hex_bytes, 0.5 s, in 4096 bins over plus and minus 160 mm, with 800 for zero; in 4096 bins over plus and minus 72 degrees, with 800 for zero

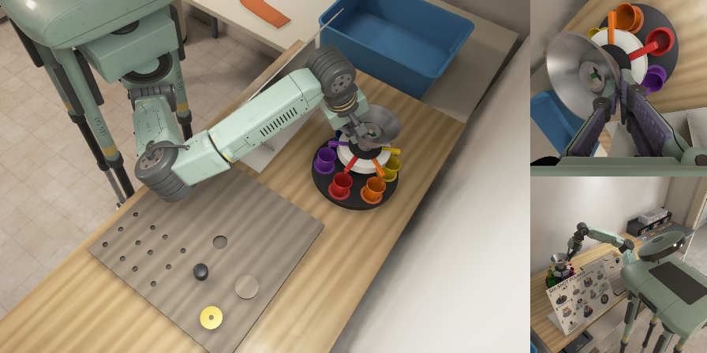R 231 736 582, 39 91 16, -83 42 -36, 3. Base. Camera 1826, 3 85 53, 100 -4 0

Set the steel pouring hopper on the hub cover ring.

8087DE83D7A08077FCFFF800800800
